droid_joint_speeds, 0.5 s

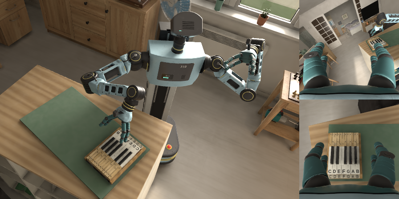R joints 70 61 -50 121 -130 116 -8, 495 -346 197, 46 -44 -77, -69 -72 0, 112, tips 19 -66 131, 19 66 131, -19 66 131, -19 -66 131. L joints 43 49 50 140 -69 97 -92, 279 258 440, 74 -67 -8, -63 -65 -42, 112, tips 19 66 131, 19 -66 131, -19 -66 131, -19 66 131. Torso joints 656. Base. Camera 1109 -341 1184, -63 14 -76, 8 99 12

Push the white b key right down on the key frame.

done
